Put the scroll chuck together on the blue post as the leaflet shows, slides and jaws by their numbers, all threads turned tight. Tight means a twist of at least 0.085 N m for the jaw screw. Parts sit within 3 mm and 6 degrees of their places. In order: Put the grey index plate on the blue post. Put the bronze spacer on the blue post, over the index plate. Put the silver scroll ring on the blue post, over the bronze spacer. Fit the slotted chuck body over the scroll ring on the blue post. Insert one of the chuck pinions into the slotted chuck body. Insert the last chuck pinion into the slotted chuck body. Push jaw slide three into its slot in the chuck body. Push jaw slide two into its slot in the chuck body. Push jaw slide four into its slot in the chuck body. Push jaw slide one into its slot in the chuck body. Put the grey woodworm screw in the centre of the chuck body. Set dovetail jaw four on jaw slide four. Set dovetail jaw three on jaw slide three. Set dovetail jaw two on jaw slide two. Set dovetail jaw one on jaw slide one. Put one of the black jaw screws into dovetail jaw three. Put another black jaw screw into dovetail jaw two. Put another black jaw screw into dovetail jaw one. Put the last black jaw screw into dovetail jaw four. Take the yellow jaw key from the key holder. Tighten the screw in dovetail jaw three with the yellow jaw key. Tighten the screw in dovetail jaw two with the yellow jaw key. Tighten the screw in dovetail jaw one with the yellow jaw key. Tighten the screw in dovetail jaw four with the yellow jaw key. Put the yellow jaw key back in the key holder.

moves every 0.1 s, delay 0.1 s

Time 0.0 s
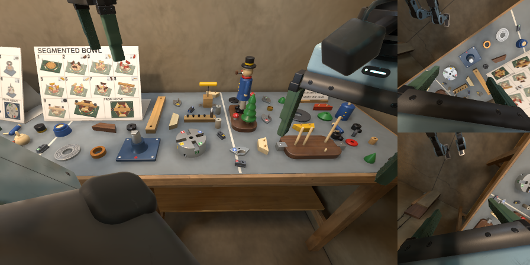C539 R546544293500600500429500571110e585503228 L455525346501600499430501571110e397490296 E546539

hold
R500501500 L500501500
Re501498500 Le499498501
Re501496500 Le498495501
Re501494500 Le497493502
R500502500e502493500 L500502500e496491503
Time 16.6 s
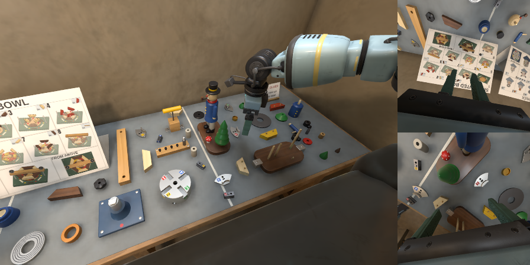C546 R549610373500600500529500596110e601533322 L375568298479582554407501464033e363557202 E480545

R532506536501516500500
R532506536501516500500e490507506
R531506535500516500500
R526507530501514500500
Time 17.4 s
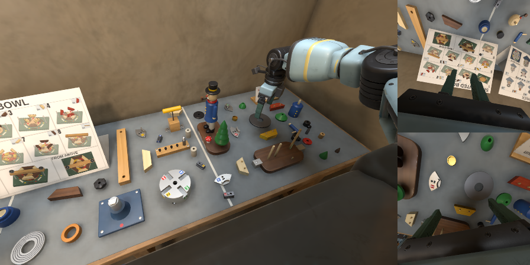C546 R570618397500600500563500578110e593542326 L374568299479582554407501464033e363557203 E480545

hold
R500500500500500500500
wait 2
R499498500 L500499499
Re504498501 L500498499e499503502
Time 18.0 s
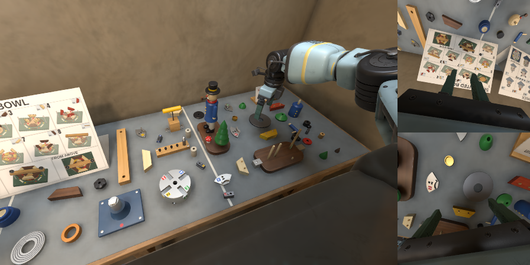C546 R571619397500600500563500578110e593542327 L374568299479582554407501464033e363557203 E480545

R500498500e508500501 L500498500e497506504
Re511503502 Le497509507
Re511502501 Le496510507
Re511506501 Le496513510
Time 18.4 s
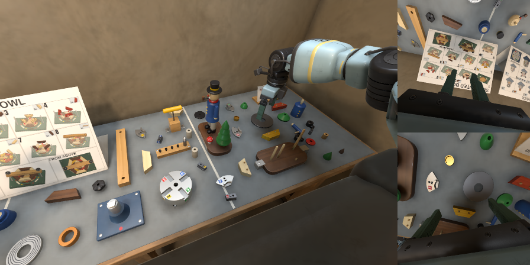C546 R572614393500600500563500578110e598539323 L376564294480582554407501464033e364556200 E480545

R500497500e511508501 Le496515512
Re511510501 Le496517514
Re510513500 Le496519516
R500499500e509515500 Le497520518
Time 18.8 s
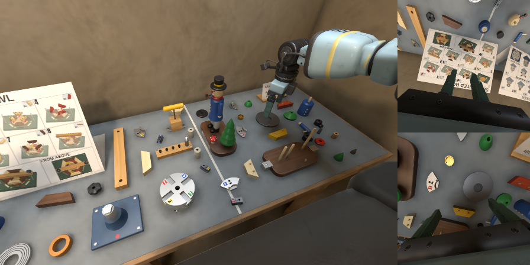C546 R575604385500600500563500578110e606533315 L379553286480582554407501464033e365553198 E480545

Re507514500 Le497518518
Re506515500 Le498518519
R500500500e504515500 L500500500e498516517
Re503514500 Le498516517
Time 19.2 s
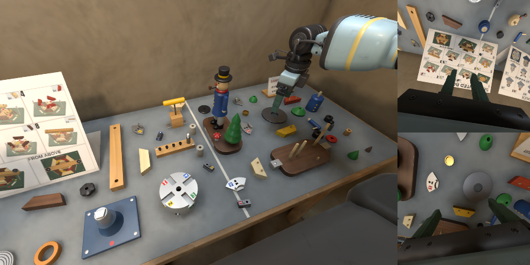C546 R577594380500600501563500578110e610530311 L381543281480582554407501464033e366551201 E480545

R500502499e503517500 L499501500500499501500e499516519
Re503516500 Le499515518
R500500500e501514500 L500500500e500510513
Re500511501 Le499505507
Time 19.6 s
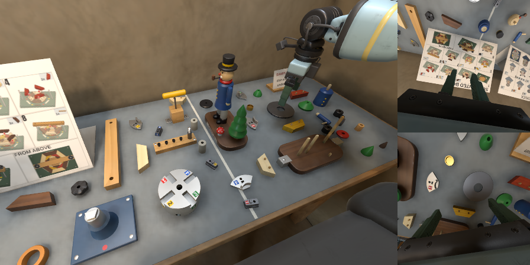C546 R579584376500600501563500578110e613526307 L383533277479581554407500464033e367546205 E480545

R500501500e500509501 L499501500e499502502
Re500507501 L499501500e499501500
Re500506500 L500502500500500499500e499501499
hold
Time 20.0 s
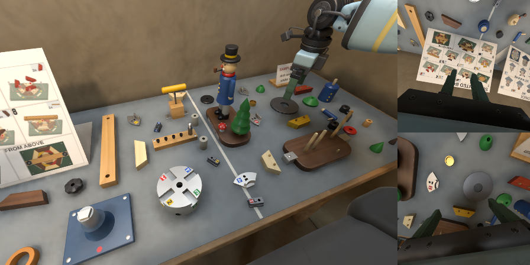C546 R579578375500600501563500578110e614524305 L383528276479581554407500464033e367541204 E480545

hold
hold
hold
hold
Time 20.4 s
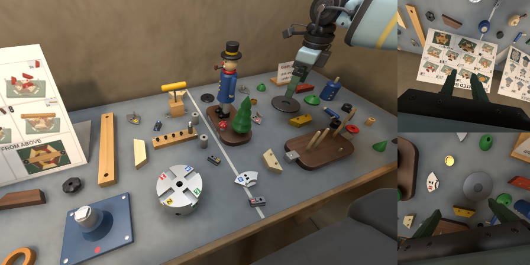C546 R579577374500600501563500578110e614523305 L383526275480582554407501464033e367540203 E480545

hold
R508503508
R515505516
R517508519
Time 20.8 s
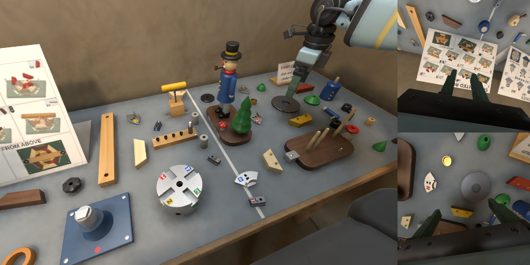C546 R583578378500600500563500578110e612524306 L383527275480582554407501464033e367540203 E480545

R515510517
R510511511500500499500
R504510505
R501506501500500500500
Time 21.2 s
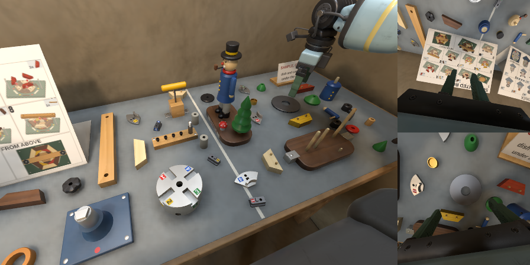C546 R587582383500600500563500578110e609526309 L383527275480582554407501464033e367540203 E480545

hold
hold
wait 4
R499510504
R497521507
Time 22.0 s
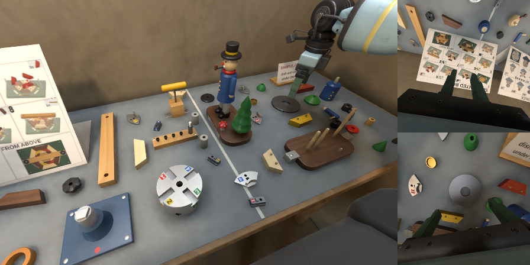C546 R587583383500600500563500578110e608527309 L383527275480582554407501464033e367540203 E480545

R496530510
R496532510
R497529507
R499523503
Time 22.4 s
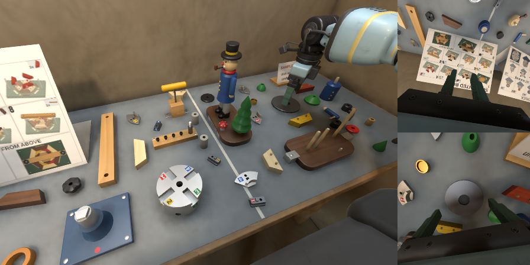C546 R585597387500600500563500578110e604533313 L383527275480582554407501464033e367540203 E480545

R500517501
R501512500
R500506500
hold
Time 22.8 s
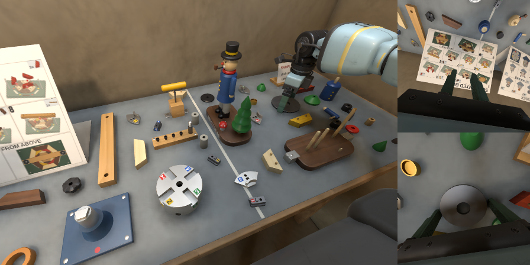C546 R585602387500600500563500578110e603535313 L383527275480582554407501464033e367540203 E480545

hold
R500501500500500499460
R500501500500500499460
R500502500500500500460
R500502500500500500490
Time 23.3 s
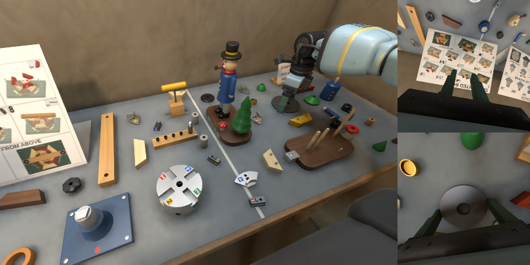C546 R585602387500600500563500578103e603535314 L383527275480582554407501464033e367540203 E480545

R500502500500500500490
R500502500500500500490 L500500501
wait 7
R500487500
R500470499
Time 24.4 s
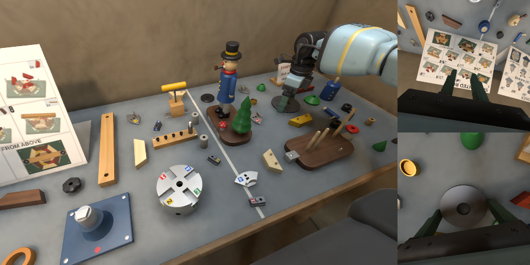C546 R585601387501600499563500578103e603535313 L383527276480582554407501464033e367540203 E480545

R497454494500498500500e505476493
R493450486500496500500
R486461473500493500500
R480477461500489500500
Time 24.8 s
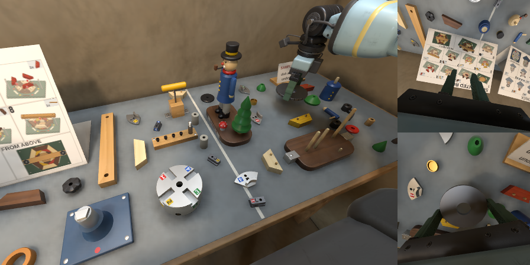C546 R582583381501600500558500582103e609526309 L383527276480582554407501464033e367540203 E480545

R477488454500486500500
R476492451500486500500
R475494450499486500500
R474495450499485501500
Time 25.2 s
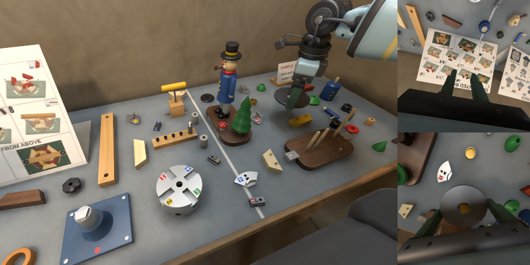C546 R572580360501600500540499592103e620525300 L383527276480582554407501464033e367540203 E480545

R474495451499485501500
R475494451499485500500
R474494451500485500500
R472495451500485500500
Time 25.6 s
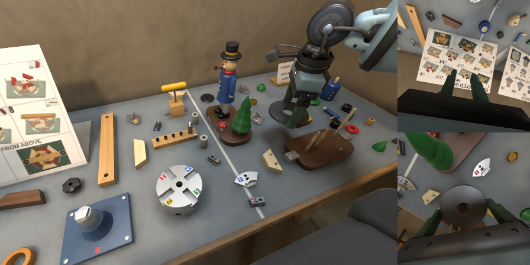C546 R562578339501600501518499598103e625526296 L383527276480582554407501464033e367540203 E480545

R469494453499485500500
R466494456499485500500
R462495459499484501500
R458495462499484501500
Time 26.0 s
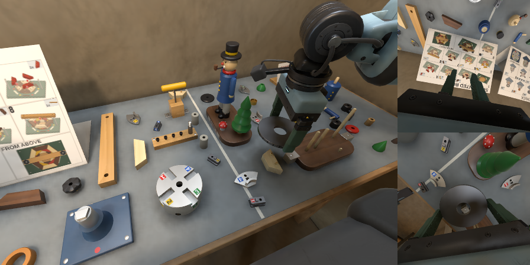C546 R546576318500600500493500600103e622523299 L383527276480582554407501464033e367540203 E480545

R455494467499484500500e467479520
R452494471500484500500e458478522
R448494475500484500500e451480523
R446495479499484501500e447483521
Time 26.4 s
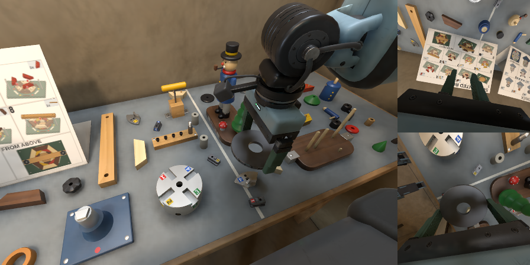C546 R528574307501600501472500596103e604515308 L383527276480582554407501464033e367540203 E480545

R445495484499485501500e445484517
R445495487500485501500e442488514
R444494488500485501500e442491511
R444494488500485501500e443493507
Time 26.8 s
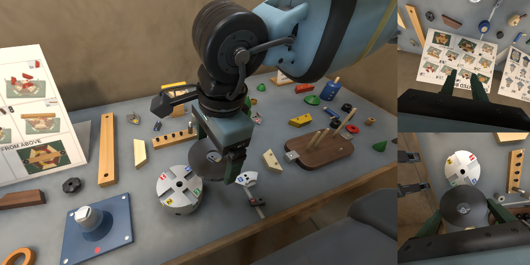C546 R505572301500600500452500587103e580509314 L383527276480582554407501464033e367540203 E480545

R444495488500485501500e443496503
R445495488499485500500e444499500
R445495489499486500500e445500496
R445495489500486501500e447502493
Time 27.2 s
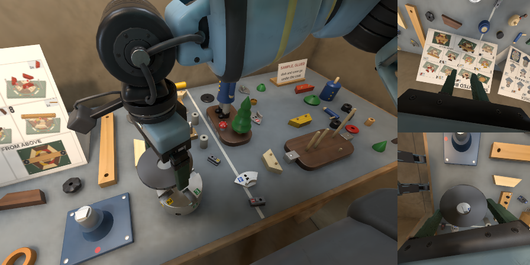C546 R482571296501600500434501575103e556508313 L383527276480582554407501464033e367540203 E480545

R451497489500487501500e453503491
R459498491500489501500
R473504494500493501500
R486509497
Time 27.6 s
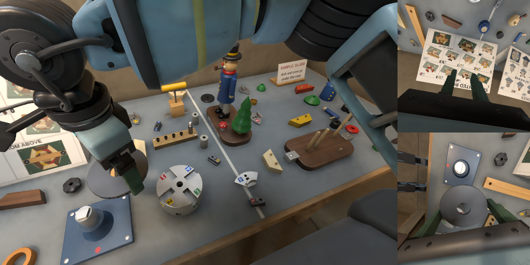C546 R465571292500600500423500564103e539510310 L383527276480582554407501464033e367540203 E480545

R495507500
hold
R500499500500499500500
hold
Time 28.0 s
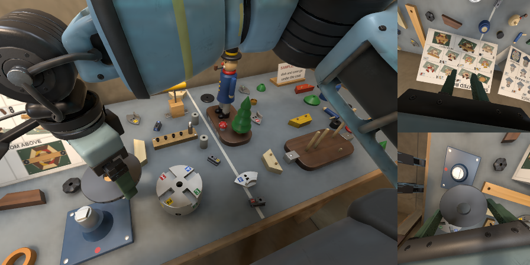C546 R463573292500600500422500563103e538512310 L383527276480582554407501464033e367540203 E480545

hold
hold
L500501500
R500499500e500497500 Le500499498
Re500496500
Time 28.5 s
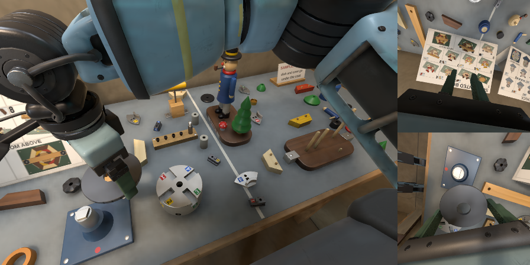C546 R463574292500600500422500563103e538512310 L383528276480582554407501464033e367541203 E480546

Re500494500 Le500494492
R501501499e500493500 L500502500e500493489
Re500490499 Le500490487
Re499491499 Le500489486
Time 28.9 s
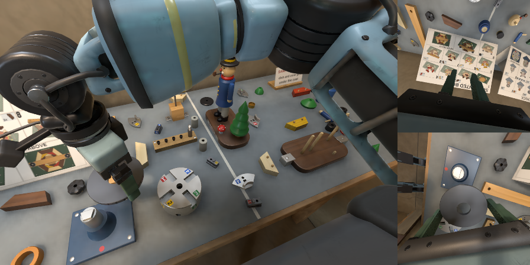C546 R463580294500600500422500563103e537515312 L382534278479582554407501463033e366544200 E480545

Re499489498 Le500487485
R499499500e499489498 L501501500e501486485
Re498488497 Le501484483
Re499487496 Le502484483
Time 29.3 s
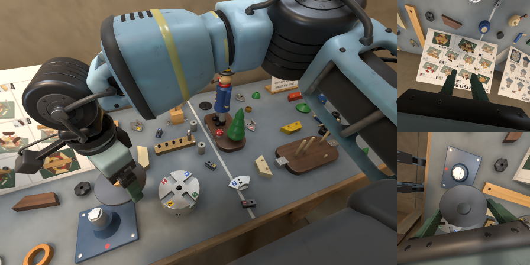C546 R461590297500600500422500562103e535520314 L381544281479581554407501463033e365547197 E480545

Re499488496 Le502483484
Re499488495 Le502483484
Re499489495 L500501499e503483486
Re499488493 Le503482486
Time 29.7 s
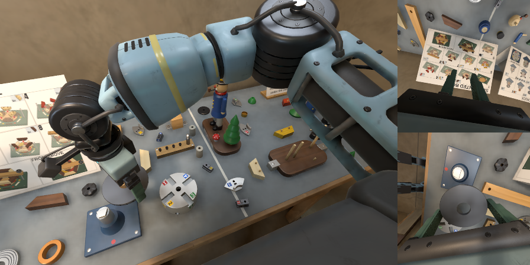C546 R459598302500600500422500563103e532523316 L380552285479581554407501463033e365549195 E480545

Re499488492 Le504481486
Re499487490 Le504481487
R500498500e499487488 L500499499e505481488
R500498500e499489488 Le505483489
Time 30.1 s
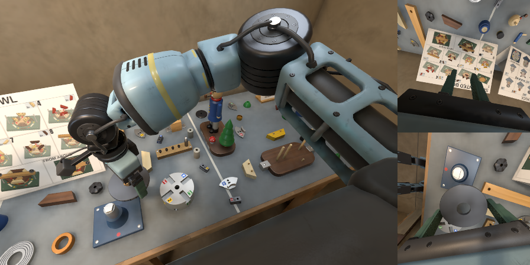C546 R457609309500600500422500563103e529529320 L377563293479581554407500463033e364551197 E480545

Re500491490 Le504487492
R501499499e500496494 L501501500e502493496
R500497500e501497496 L500498500e501496498
Re501497498 L500497500
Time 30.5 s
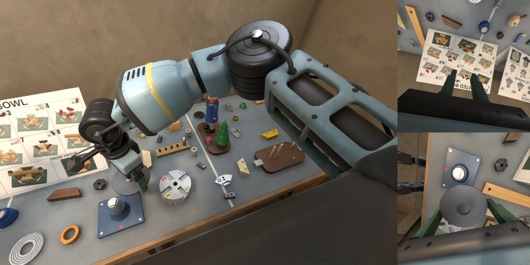C546 R455614314500600499422500563103e526532322 L375568298479582554407500463033e363552200 E480545

hold
hold
hold
hold
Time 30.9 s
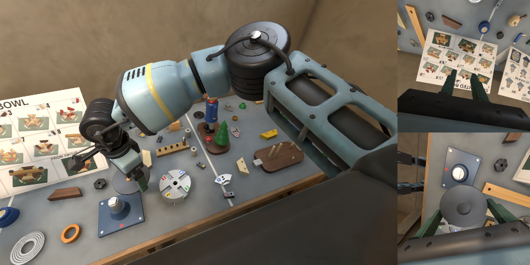C546 R455614315500600500422500562103e526532322 L375568298479582554407500463033e363553200 E480545

R501503500
R501509499
R501510499500501501500
R500506500
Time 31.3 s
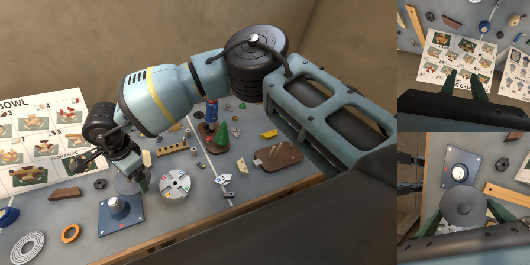C546 R455618314500600500422500563103e526534322 L375568298479581554407500463033e363553200 E480545

hold
hold
hold
hold
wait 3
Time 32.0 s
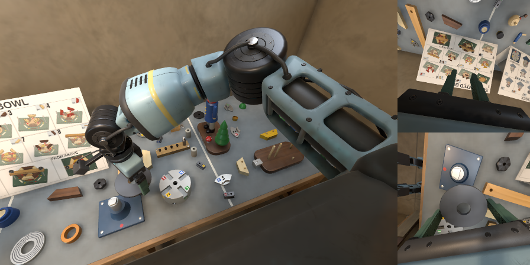C546 R455618315499600500422500563103e526535322 L375568298479581554407500463033e363553200 E480545

hold
R493498492
R485499483
R479499477
R478499476
R481499478
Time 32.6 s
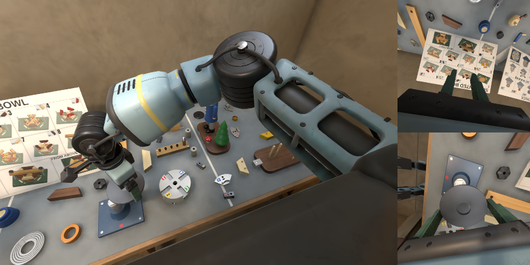C546 R447619306499600500422500563103e518536318 L375568298479581554407500463033e363553200 E480545

R485501483
R491504490
R496505495
R499503499
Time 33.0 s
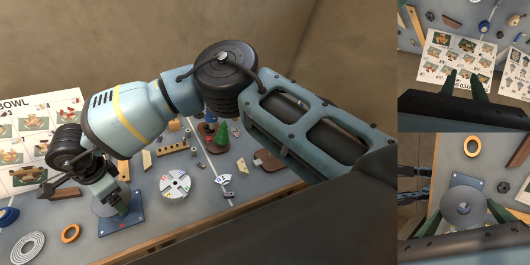C546 R443620301499600500423500563103e514538315 L375568298479581554407500463033e363553200 E480545

hold
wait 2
R500499499
R500502500
R500504500
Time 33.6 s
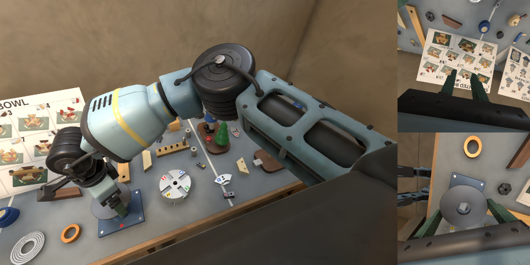C546 R443621301499600500422500563103e513538315 L375568298479581554407500463033e363552200 E480545

R500504500
R500503500
R500504500
R501504500
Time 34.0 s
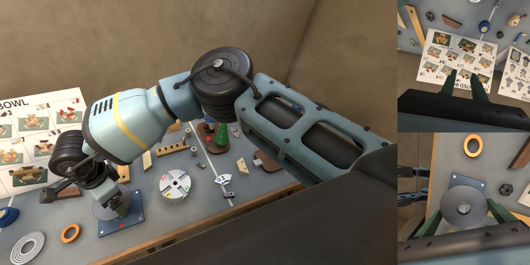C546 R442624301499600500422500563103e513540314 L375568298479581554407500463033e363552200 E480545

R501504499
R500504499
R500504499
R500504499
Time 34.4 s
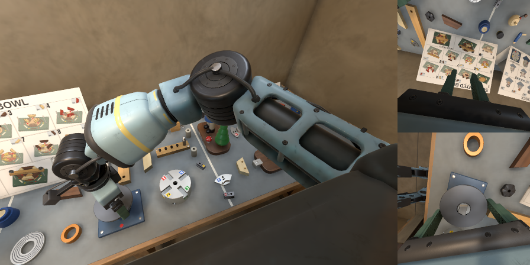C546 R443626301499600500423499563103e513541314 L375568298479581554407500463033e363553200 E480545

R500504499
R500504499
R500504499
R500504499
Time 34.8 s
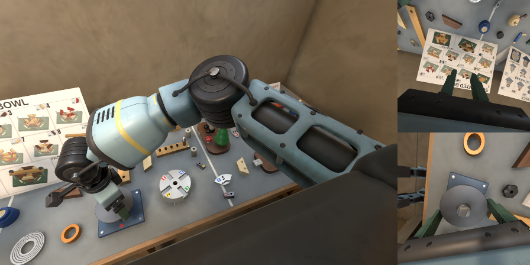C546 R443629301499600500422499563103e512543314 L375568298479581554407500463033e363552200 E480545

R500504499
R500504499
R500504499
R500503499e498500498
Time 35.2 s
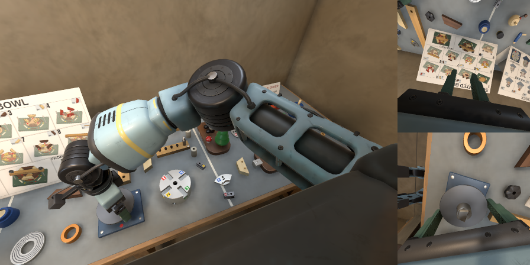C546 R443631301499600500422499563103e512544314 L375568298479581554407500463033e363553200 E480545

R500503499e498500498
R500502499e498501499
Re499502500
R500499500
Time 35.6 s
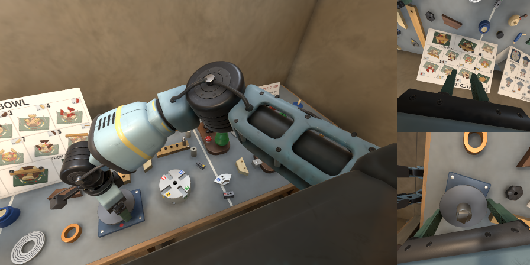C546 R442632301500600500422500563103e511545314 L374568299479581554407500463033e363553201 E480545

hold
hold
hold
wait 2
R500500499500500500510
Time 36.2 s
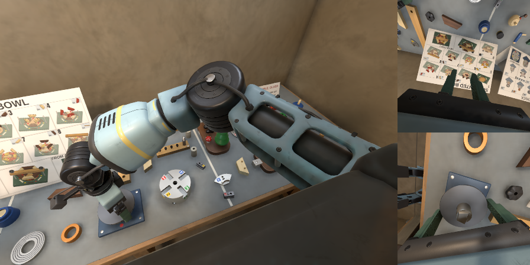C546 R442632301499600500422500563103e511545314 L374568299479581554407500463033e363553200 E480545

hold
hold
R501500500
hold
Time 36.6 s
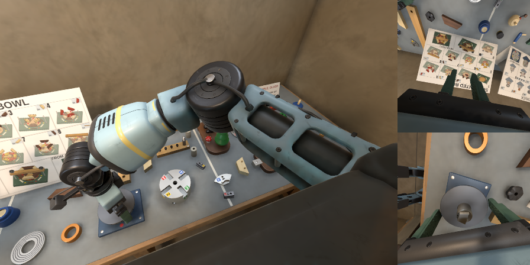C546 R442632301499600500422500563110e511545314 L374568299479581554407500463033e363553201 E480545

hold
hold
R500485500 L509507497496500498535
R501469501 L520516494491500497500
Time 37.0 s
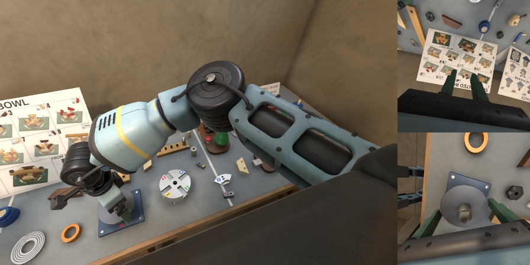C546 R443630301499600500422500563110e512543314 L376569298480583552407501463041e363553201 E480545

R507458505501500500500 L529523492486500495500
R517457510502500501500 L534528490483500494500
R530464518504500501500 L536530489483500494500
R540474525506500502460 L537531489483500494500
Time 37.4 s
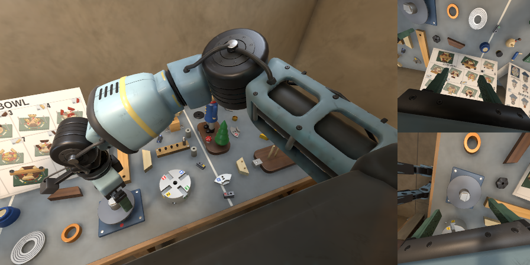C546 R450613305498600503422496563110e521530319 L390580294487594533407500463068e364557212 E480545

R544478527507500502460e544471514 L536536490483500494500
R544478527507500502460e546472510 L533540491484500494500
R544478527507500502460e548475508 L528544491486500495500
R545479527507500502460e549477505 L523547492489500496500
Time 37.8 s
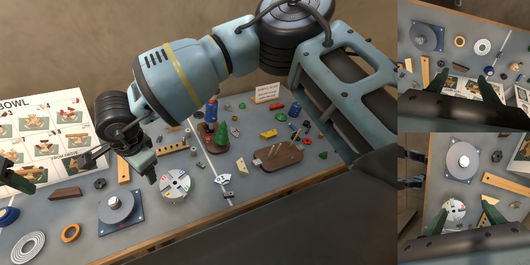C546 R468603318493599514423486562065e541518324 L404598290496599510407500463068e367565222 E480545

R545480527506500502467 L517550494492500497500
R544477528507500502500 L511548497495501497500
R544478527507500502500 L506545498497501498500
R544478527507500502500 L503538499
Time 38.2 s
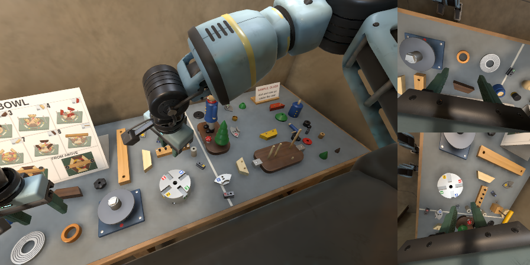C546 R488594329489597524423477560032e564512324 L410619288500600501407500464068e369574222 E480545

R545478527507500502500e553491490 L501527500e502506498
R545478527507500502500e552493486 L500517500500500500500
R545478527507501502500 L499507500
R545478527506501502500
